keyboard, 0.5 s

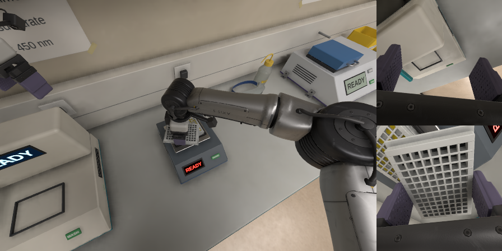R -25 443 268, 0 100 0, -8 0 -100, 81. L -388 229 262, 0 100 0, 96 0 -26, 94. Base. Camera 609, 0 84 55, 100 0 0

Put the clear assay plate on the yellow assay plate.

R> d9 f2 w27 q17 l1 x10
